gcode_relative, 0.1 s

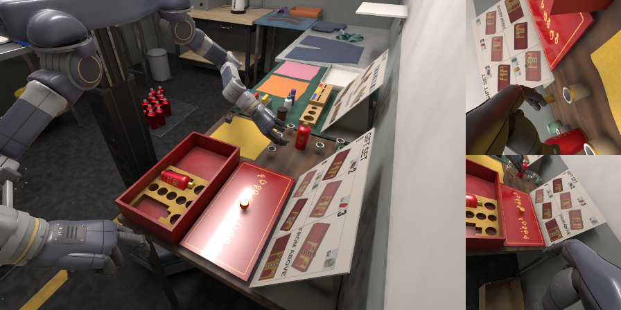R 425 -479 202, 0 0 -100, 65 76 1, 96, tips 15 -12 123, 23 106 124, 6 106 125, -10 40 66, -21 39 60. L 532 174 92, 65 51 -56, -59 81 6, 68, tips 15 -5 124, 23 -88 125, 6 -88 125, -10 -40 66, -22 -39 60. Base. Camera 715 -550 631, -35 66 -66, 88 47 0

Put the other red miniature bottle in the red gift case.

T2 G91 G1 X7.0 Y10.4 Z-1.0 A1.0 B-2.5 C0.6 S68.2
